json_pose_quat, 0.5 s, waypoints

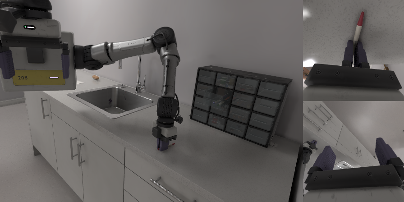R 596 99 353, 0 0 -100, 0 -100 0, 94. L 442 482 12, 0 0 -100, 96 26 0, 7. Base. Camera 1041 186 444, -88 34 -34, 33 94 8
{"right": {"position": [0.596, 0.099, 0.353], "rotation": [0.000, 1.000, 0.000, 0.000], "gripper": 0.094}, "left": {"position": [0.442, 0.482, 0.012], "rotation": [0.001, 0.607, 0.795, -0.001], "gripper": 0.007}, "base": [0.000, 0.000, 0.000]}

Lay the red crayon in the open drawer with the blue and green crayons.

{"left": {"position": [0.440, 0.489, 0.038], "rotation": [0.000, 0.601, 0.800, -0.002], "gripper": 0.000}}
